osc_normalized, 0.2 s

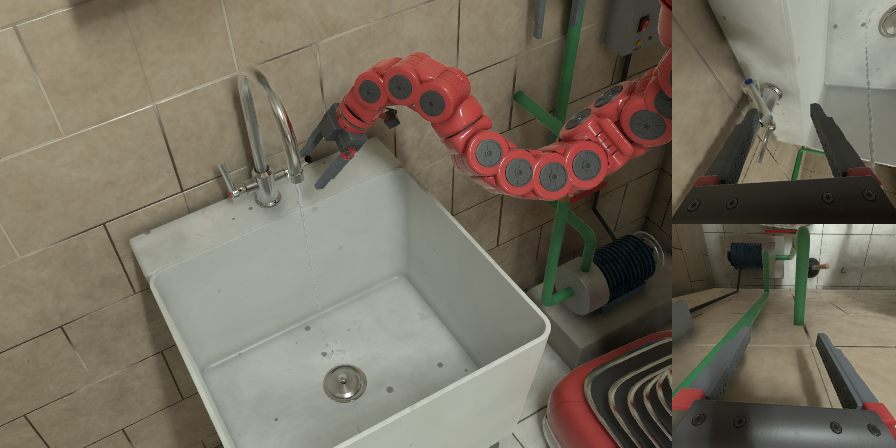R 591 51 448, 0 0 -100, 0 100 0, 80. L 462 665 416, 30 48 -82, -94 2 -34, 63. Camera -538 963 1342, 66 -21 -72, -39 -92 -9

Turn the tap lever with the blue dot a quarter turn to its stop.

[0.001, -0.003, 0.000, 0.000, 0.000, -0.001, -1.00, -0.043, -0.007, -0.103, 0.000, 0.000, -0.001, -0.49]
